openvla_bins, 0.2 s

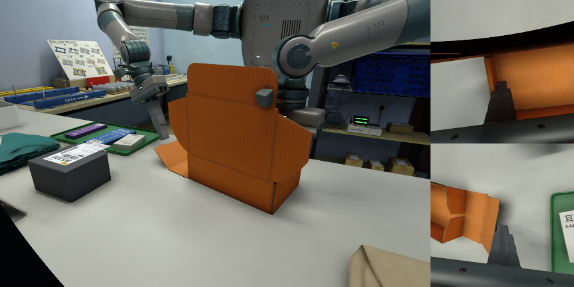R -155 -24 730, 31 95 6, -74 21 64, 0. L 142 83 532, -1 94 35, -80 -22 56, 0. Base. Camera 311, 2 -93 -37

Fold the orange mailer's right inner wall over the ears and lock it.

135 145 128 129 128 126 0 128 128 128 128 128 128 0 128 128 128
